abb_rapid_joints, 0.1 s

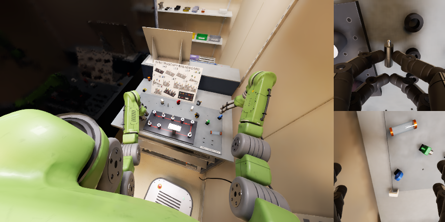R joints 0 35 34 48 111 158 21, 641 -199 201, 1 0 -100, 0 100 0, 126, tips 18 -74 147, 18 74 147, -18 74 147, -18 -74 147. L joints 28 -12 53 67 143 123 17, 482 387 51, 17 -1 -98, 6 100 0, 7, tips 18 10 146, 18 -13 147, -18 -6 145, -18 8 145. Torso joints 784. Base. Camera 103 30 763, 56 24 -80, 39 -92 0
T_ROB_R: MoveAbsJ [0.3,35.4,34.0,47.6,111.2,158.4,20.7], vmax, fine, tool0;
T_ROB_R: g_MoveTo 126.1;
T_ROB_R: Set_thumb [18.4,-73.9,146.7];
T_ROB_R: Set_index [18.4,73.7,146.7];
T_ROB_R: Set_middle [-18.4,73.7,146.7];
T_ROB_R: Set_ring [-18.4,-73.7,146.7];
T_ROB_L: MoveAbsJ [28.3,-12.1,52.6,67.2,142.8,122.7,17.2], vmax, fine, tool0;
T_ROB_L: g_MoveTo 7.4;
T_ROB_L: Set_thumb [18.4,10.2,145.8];
T_ROB_L: Set_index [18.4,-13.2,146.7];
T_ROB_L: Set_middle [-18.4,-6.0,144.9];
T_ROB_L: Set_ring [-18.4,7.9,145.2];
Set_torso [783.6];
Set_base [0.0,0.0,0.0];

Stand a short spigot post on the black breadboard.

T_ROB_R: Set_thumb [18.4,-73.8,146.7];
T_ROB_R: Set_index [18.4,73.6,146.7];
T_ROB_R: Set_middle [-18.4,73.6,146.7];
T_ROB_R: Set_ring [-18.4,-73.6,146.7];
T_ROB_L: MoveAbsJ [28.2,-12.3,55.5,67.1,140.3,126.9,15.0], vmax, fine, tool0;
T_ROB_L: g_MoveTo 0.0;
T_ROB_L: Set_thumb [18.4,7.1,144.4];
T_ROB_L: Set_index [18.4,-8.6,144.9];
T_ROB_L: Set_middle [-18.4,-3.9,144.1];
T_ROB_L: Set_ring [-18.4,6.6,144.8];
